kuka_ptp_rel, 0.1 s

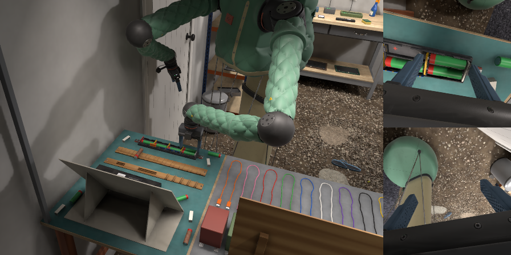R joints 83 -17 146 138 -50 -50 -121, 226 -394 86, -29 0 -96, -18 -98 6, 110. L joints 61 44 -110 124 48 -72 -50, 453 130 34, 0 1 -100, -63 78 1, 80. Torso joints 916. Base. Camera 1153 1152 1004, -47 -68 -57, -84 53 6

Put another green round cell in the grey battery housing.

L: PTP_REL {A1 0.34, A2 0.33, A3 0.17, A4 0.74, A5 0.30, A6 -0.44, A7 0.08}
